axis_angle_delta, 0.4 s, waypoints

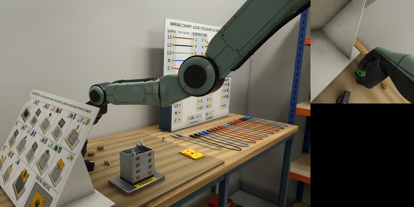R 644 450 41, -1 0 -100, 83 56 -1, 30, tips 19 32 148, 31 81 150, 8 81 150, -13 48 80. Base. Camera -262 517 399, 91 -37 -19, -38 -93 2

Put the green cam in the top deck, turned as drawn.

position: 0.0 0.0 -1.2; rotation: 0.55 -0.84 -0.01 0.2; gripper: 2.9; thumb: 0.0 0.1 0.0; index: 0.0 -0.1 0.0; middle: 0.0 -0.1 0.0; ring: 0.0 0.0 0.0
base: 0.0 0.0 0.0
